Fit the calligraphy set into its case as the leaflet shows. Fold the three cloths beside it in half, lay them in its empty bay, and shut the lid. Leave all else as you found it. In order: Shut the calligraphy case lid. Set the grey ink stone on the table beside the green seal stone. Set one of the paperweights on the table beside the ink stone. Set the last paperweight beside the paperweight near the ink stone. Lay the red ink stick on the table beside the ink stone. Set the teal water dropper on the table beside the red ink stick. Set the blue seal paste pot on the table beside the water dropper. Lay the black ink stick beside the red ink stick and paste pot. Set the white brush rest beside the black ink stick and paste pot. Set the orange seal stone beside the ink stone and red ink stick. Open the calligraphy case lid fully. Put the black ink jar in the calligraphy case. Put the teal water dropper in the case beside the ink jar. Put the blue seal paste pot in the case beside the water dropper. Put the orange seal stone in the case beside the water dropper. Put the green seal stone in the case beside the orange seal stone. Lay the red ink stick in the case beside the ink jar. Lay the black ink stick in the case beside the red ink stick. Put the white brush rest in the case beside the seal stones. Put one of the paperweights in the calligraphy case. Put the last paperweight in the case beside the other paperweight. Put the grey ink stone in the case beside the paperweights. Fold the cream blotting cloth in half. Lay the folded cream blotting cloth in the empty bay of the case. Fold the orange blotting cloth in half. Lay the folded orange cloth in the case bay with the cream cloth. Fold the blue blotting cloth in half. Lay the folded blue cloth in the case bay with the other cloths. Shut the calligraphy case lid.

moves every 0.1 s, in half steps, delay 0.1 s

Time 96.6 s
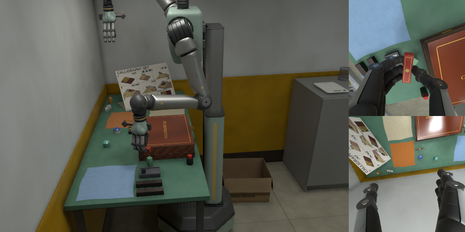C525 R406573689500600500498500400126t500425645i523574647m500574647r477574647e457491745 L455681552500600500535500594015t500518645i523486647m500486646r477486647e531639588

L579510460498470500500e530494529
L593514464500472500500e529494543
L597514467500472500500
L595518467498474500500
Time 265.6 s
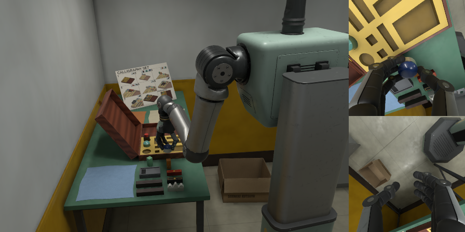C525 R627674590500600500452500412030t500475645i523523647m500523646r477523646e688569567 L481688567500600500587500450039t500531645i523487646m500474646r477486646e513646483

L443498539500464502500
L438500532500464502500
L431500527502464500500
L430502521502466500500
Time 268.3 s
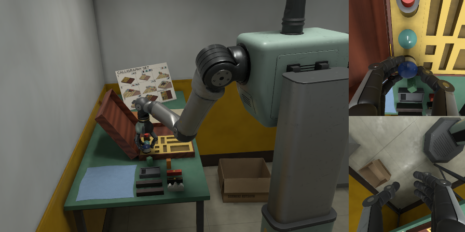C525 R627674590500600500452500412030t500475645i523523647m500523646r477523646e688569567 L454695580499600500600501499039t500531645i523487646m500474646r477485646e504636506

L500508498
L500510498t500490498i500504499m500506499
L500506498t500488497i500505498m500507498r500507498
L500504498t500487497i500506498m500508498
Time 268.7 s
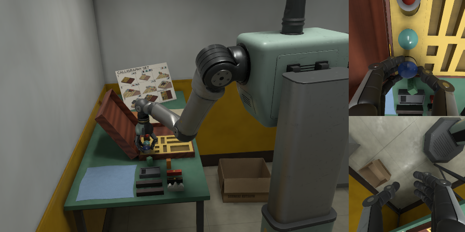C525 R627674590500600500452500412030t500475645i523523647m500523646r477523646e688569567 L454697580500600500600500499039t500531645i523487646m500474646r477485646e505636507

hold
L500500498
Li500505498
hold
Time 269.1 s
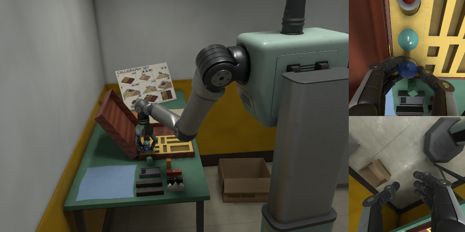C525 R627674590500600500452500412030t500475645i523523647m500523646r477523646e688569567 L454698580499600500600501499039t500531645i523488646m500474646r477485647e505636507

hold
Lt500493499i500503499m500504499r500504499
Lt500501500i500500501m500501500r500501500
Li500499500m500499500r500499500
hold
Lt500500499i500499500m500499500r500499500
Lt500501500i500498500m500498500r500498500
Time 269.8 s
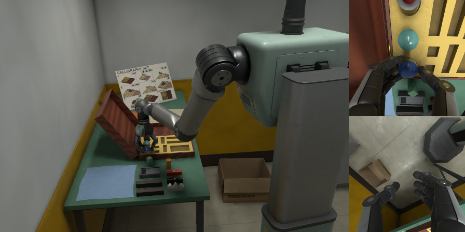C525 R627674590500600500452500412030t500475645i523523647m500523646r477523646e688569567 L454698580499600500600501499042t500533645i523487647m500473647r477484647e505636507

Lt500505500i500494500m500495500r500494500
Lt500507500i500488499m500494500r500489499
Lt500505500i500487500m500496500r500488500
Lt500501500i500488500m500499500r500490500
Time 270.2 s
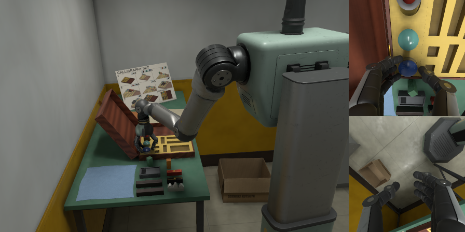C525 R627674590500600500452500412030t500475645i523523647m500523646r477523646e688569567 L454698580499600500600501499051t500537645i523479646m500468647r477477647e505636507

Lt500498500m500501500
Lt500497500
Lt500497500
Lt500497500
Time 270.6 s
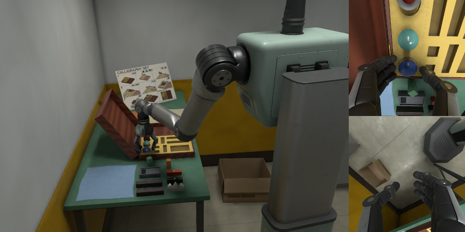C525 R627674590500600500452500412030t500475645i523523647m500523646r477523646e688569567 L454698580499600500600501499051t500537645i523469646m500468647r477469647e505636507

Lt500497500
L502494498
L502484498
L503474496
L503464496
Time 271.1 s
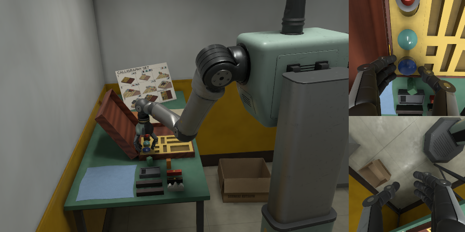C525 R627674590500600500452500412030t500475645i523523647m500523646r477523646e688569567 L454695580499600500600501499048t500534645i523469646m500468647r477469647e504636506

L512462488
L527464474500498498500
L546474455500496498500
L563488439500496500500
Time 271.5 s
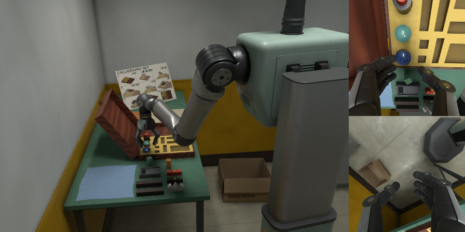C525 R627674590500600500452500412030t500475645i523523647m500523646r477523646e688569567 L460688575500600501600500501047t500534645i523469646m500468647r477469647e504639498

L574496429500496500500
L577498425500496498500
L570504430498496498500
L558512445
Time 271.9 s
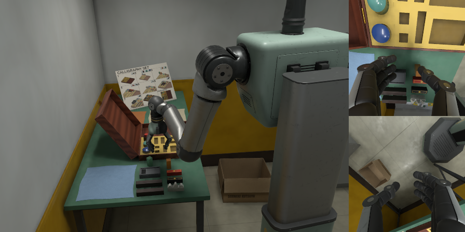C525 R627673590500600500452500412030t500475645i523523647m500523646r477523646e688569567 L476688559500600501600500504047t500534645i523469646m500469647r477469647e508645479

L541516460
L527518474
L517514484
L512510488
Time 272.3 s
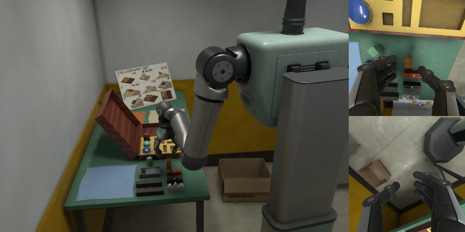C525 R627674590500600500452500412030t500475645i523523647m500523646r477523646e688569567 L483691553500600500600500504047t500534645i523469646m500469647r477469647e511647472

L507504493
L505502495
L503500496500498500500
L500500498
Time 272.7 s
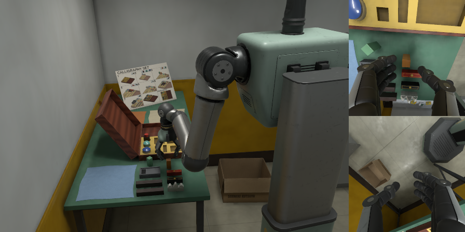C525 R627674590500600500452500412030t500475645i523523647m500523646r477523646e688569567 L484692552500600500600500504047t500534645i523469646m500469647r477469647e511647471

hold
hold
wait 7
L498508498t500499500i500501500m500501500r500502500
L498518498t500495500i500505500m500505500r500505500
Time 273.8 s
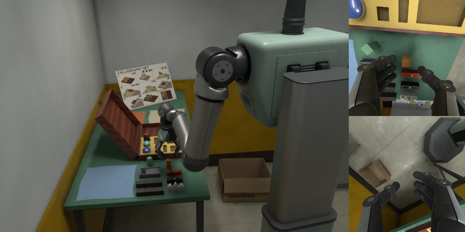C525 R627674590500600500452500412030t500475645i523523647m500523646r477523646e688569567 L484693552500600500600500505047t500533645i523469646m500469647r477469647e512647471

L498524498500498500500r500505500
L498524498t500495500i500505500m500505500r500505500
L498520498t500498500i500501500m500501500r500501500
L498514498502498500500t500494498i500502499m500503499r500503499
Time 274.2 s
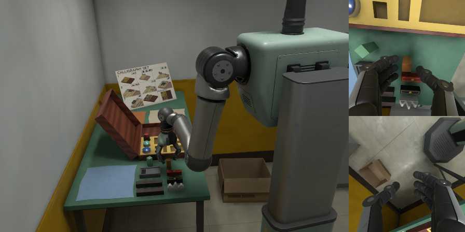C525 R627674590500600500452500412030t500475645i523523647m500523646r477523646e688569567 L484698552500600500600500505038t500529645i523474646m500474647r477474647e514647471

L498508498t500497500i500501500m500502500r500501500
L501504496t500496499i500502500m500502500r500502500
L500502498t500500501i500500501m500500501r500500501
hold
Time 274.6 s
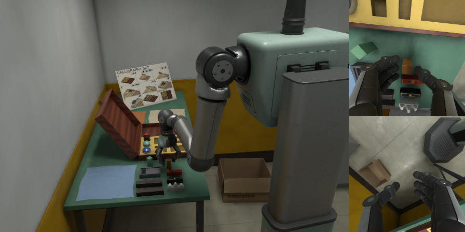C525 R627674590500600500452500412030t500475645i523523647m500523646r477523646e688569567 L484700552500600500600500506032t500525644i523476646m500475646r477476647e516648472

Lr500499500
hold
Lm500501500
Li500501500
Lt500496500i500504500m500504500r500504500
Lt500493500i500507500m500507500r500508500
Lt500490500i500510500m500510500r500511500
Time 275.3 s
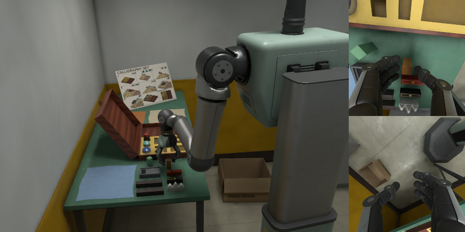C525 R627674590500600500452500412030t500475645i523523647m500523646r477523646e688569567 L484700552500600500600500506028t500524645i523478647m500478647r477478647e516648472

Lt500494500i500506500m500506500r500506500
Lt500494500i500506500m500506500r500506500
Lt500497498i500501499m500503498r500501499
Lt500492497i500503499m500506498r500503499
